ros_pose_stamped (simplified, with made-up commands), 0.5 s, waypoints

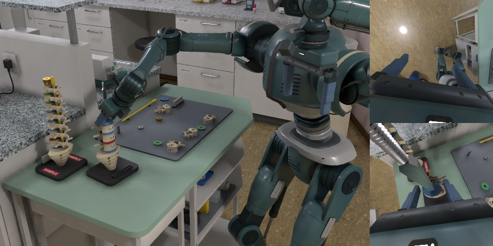R 597 -303 1013, 28 -60 -75, -90 -43 1, 59. L 323 334 1261, 0 0 -100, 0 -100 0, 110. Base. Camera 954 999 1639, -40 -80 -44, -89 46 -2
right_pose: {position: {x: 0.5968, y: -0.3027, z: 1.0128}, orientation: {x: 0.791, y: -0.500, z: 0.297, w: 0.191}}
right_gripper: {position: 0.0587}
left_pose: {position: {x: 0.3229, y: 0.3343, z: 1.2611}, orientation: {x: 1.000, y: 0.000, z: 0.000, w: 0.000}}
left_gripper: {position: 0.1100}
base: {forward: 0.0000, left: 0.0000, turn_left: 0.000}

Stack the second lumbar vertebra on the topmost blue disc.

right_pose: {position: {x: 0.5755, y: -0.2728, z: 1.0368}, orientation: {x: 0.790, y: -0.500, z: 0.300, w: 0.189}}
right_gripper: {position: 0.0557}
left_pose: {position: {x: 0.3227, y: 0.3344, z: 1.2617}, orientation: {x: 1.000, y: 0.000, z: 0.000, w: 0.000}}
base: {forward: 0.0000, left: -0.0001, turn_left: 0.000}
